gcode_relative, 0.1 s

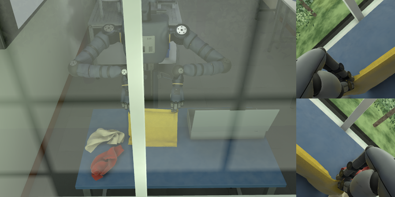R 508 -62 193, 0 0 -100, 99 15 0, 0, tips 15 38 124, 24 48 125, 7 48 125, -10 43 56, -22 42 51. L 495 178 195, 1 0 -100, -100 5 -1, 0, tips 16 -39 125, 23 -49 125, 6 -46 125, -10 -43 56, -22 -42 51. Base. Camera 1815 107 1272, -80 -4 -60, -4 100 -2

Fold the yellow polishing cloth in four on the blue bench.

T1 G91 G1 X-19.1 Y-1.3 Z-15.2
T2 G91 G1 X-19.0 Y-1.0 Z-14.2
